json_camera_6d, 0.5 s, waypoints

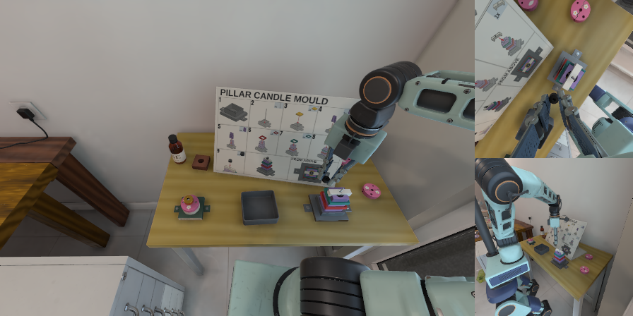R 259 52 546, -1 63 77, 71 55 -44, 18. Base. Camera 622, 0 -64 -77
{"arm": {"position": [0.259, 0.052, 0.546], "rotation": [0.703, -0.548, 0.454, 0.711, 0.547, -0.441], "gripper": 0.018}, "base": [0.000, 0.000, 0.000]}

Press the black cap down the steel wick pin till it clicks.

{"arm": {"position": [0.310, 0.064, 0.532], "rotation": [0.703, -0.548, 0.453, 0.711, 0.541, -0.448], "gripper": 0.000}, "base": [0.000, 0.000, 0.000]}
